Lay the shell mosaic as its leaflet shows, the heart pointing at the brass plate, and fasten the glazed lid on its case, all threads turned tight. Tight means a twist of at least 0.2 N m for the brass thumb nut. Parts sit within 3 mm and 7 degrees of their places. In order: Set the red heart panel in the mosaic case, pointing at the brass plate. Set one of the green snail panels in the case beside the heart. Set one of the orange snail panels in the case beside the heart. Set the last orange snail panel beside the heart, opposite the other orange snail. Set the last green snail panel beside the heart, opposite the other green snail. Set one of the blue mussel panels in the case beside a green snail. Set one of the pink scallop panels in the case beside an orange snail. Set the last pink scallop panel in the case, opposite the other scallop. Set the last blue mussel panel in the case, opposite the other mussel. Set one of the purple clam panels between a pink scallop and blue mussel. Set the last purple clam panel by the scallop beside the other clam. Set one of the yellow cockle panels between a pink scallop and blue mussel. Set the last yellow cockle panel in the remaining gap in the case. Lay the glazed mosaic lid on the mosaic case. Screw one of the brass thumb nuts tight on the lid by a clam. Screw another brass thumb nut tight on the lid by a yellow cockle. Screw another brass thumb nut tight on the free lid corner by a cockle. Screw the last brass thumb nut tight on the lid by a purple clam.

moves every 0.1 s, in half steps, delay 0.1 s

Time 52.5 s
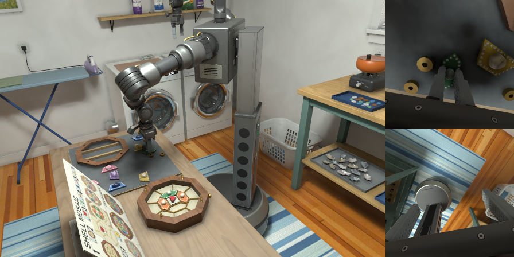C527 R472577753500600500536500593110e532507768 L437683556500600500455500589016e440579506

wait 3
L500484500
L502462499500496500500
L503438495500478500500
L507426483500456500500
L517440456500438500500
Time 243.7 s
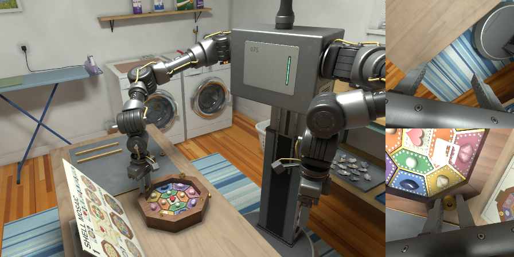C527 R446673468500600500448500415023e446582524 L568638394497600501541500591081e622547373

hold
R500502500500498500511
hold
hold
hold
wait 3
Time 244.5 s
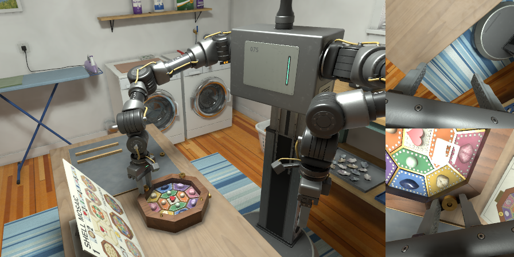C527 R446673468500600500449500414034e446582524 L568638394497600501541500591081e623547373

hold
hold
R498504501
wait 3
R500482500
R500460503500498500506e487452503
R499434514500488500500e479424513
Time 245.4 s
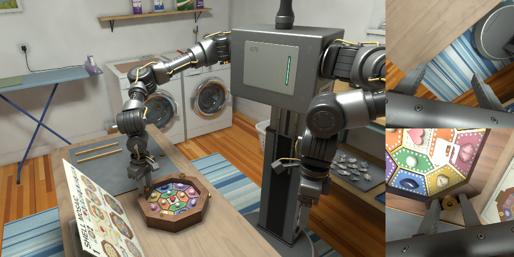C527 R446673469500600500449500414034e446582524 L568638394497600501541500591081e623547373

R498428537500476500500e472408532
R494458575500464500500e467432563
R493502610500458500500e468470597
R489526627500456497500e471492613
R487530628500456497500e479502619
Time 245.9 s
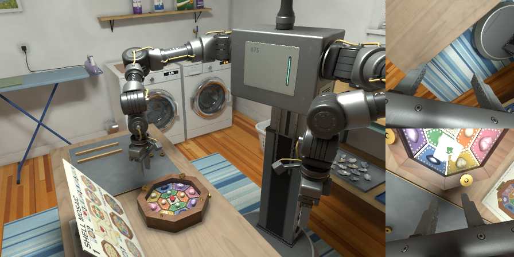C527 R445661482499600500470500405040e439567537 L569638393497600501541500591081e623547373

R489530627500454500500e486508621
R490526623500454500500
R493530626500456500500
R489528624500456500500
R489530624500458500500
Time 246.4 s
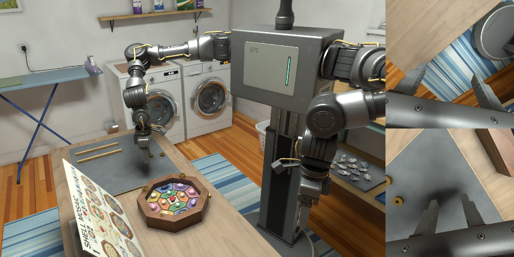C527 R443668515500600500510500401040e437569567 L568638393497600501541500591081e623547373

R490528613500460500500
R492526594500466500500
R494522575500472500500
R495514552500482500500
R498510537500490500500
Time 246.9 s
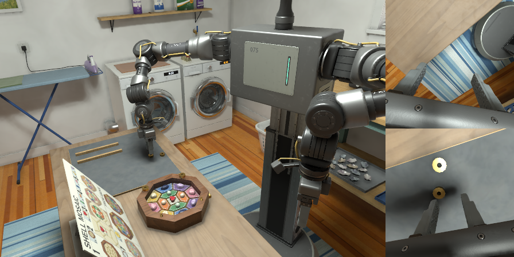C527 R441674540500600499540500408040e442570591 L568638394497600501541500591081e623547373

hold
R500504506500498500500
hold
hold
R497514497
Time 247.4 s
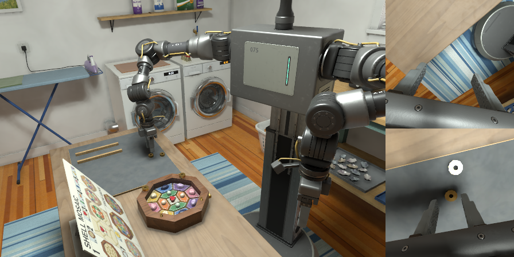C527 R441676547500600499547499412040e444570595 L568638394497600501541500591081e623547373

R496528495
R497540497
R499542498e496510483
R499534498
R499522498
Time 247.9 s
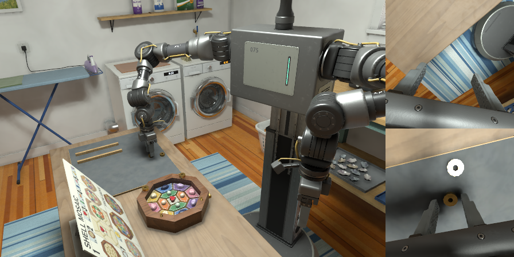C527 R440682546500600500546500411040e443572592 L568638394497600501541500591081e623547373

R501512502
R500506500500502500500
hold
hold
hold
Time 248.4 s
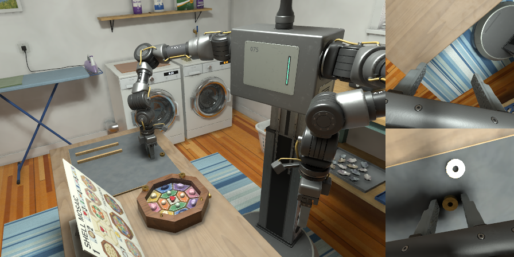C527 R440685546500600500546500411040e442574590 L568638394497600501541500591081e622547373

R502502499500500500460
hold
hold
hold
hold
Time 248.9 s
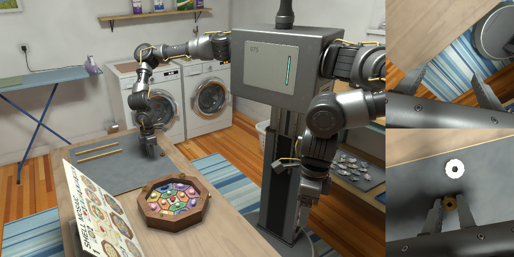C527 R440685546500600500546500411024e442574590 L568638394497600501541500591081e622547373

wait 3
R500482500
R500460500500496500500
R502430493500476500500
R507414481500456500500
R514426443500436500500
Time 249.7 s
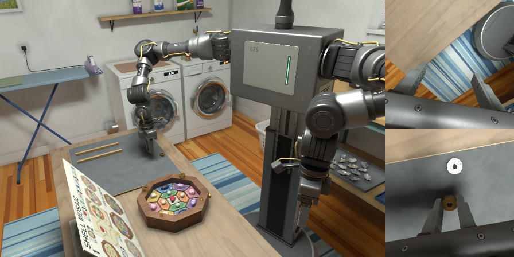C527 R440675545500600499555499417024e443570593 L568638394497600501541500591081e622547373

R522456407503426500500e472476416
R526478381503422500500e467482380
R527486373502420499500
R528488374500420500500
R531486377500420500500
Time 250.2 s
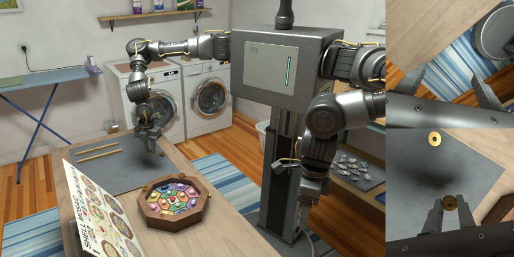C527 R446665519500600500595500469024e437565573 L568638393497600501541500591081e623547373

R531486377498422501500
R531488377499422498500
R530490373499420498500
R530488376500422500500e528478377
R528488377498422501500e535472379
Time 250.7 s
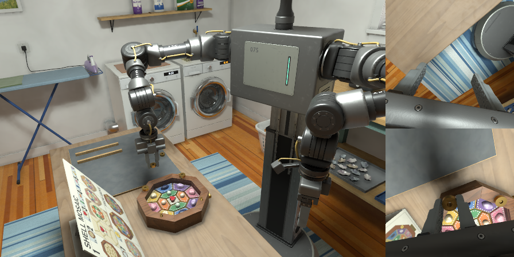C527 R453661487501600500592499539024e438563541 L568638394497600501541500591081e623547373

R529488379498422501500
R529494379500420500500
R531500377500420500500
R526508381498424501500
R526512390498430501500
